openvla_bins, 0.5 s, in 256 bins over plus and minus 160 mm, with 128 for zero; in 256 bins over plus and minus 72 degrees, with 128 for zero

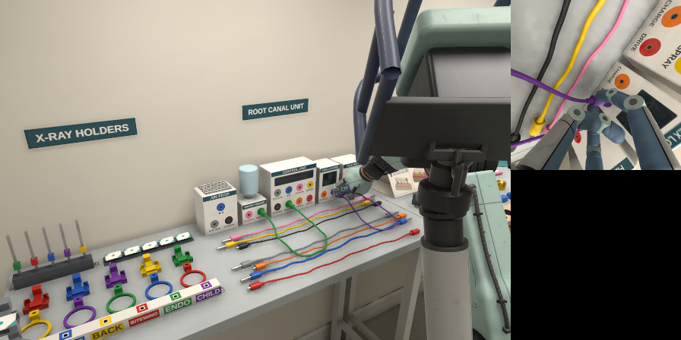R 304 87 1195, -35 49 80, -41 -85 34, 19, tips 0 28 101, 12 2 145, -12 1 144. Base. Camera 553, -2 -93 -36

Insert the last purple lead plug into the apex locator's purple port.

125 126 134 128 128 128 7 128 128 128 128 128 128 128 128 128 128 128 128
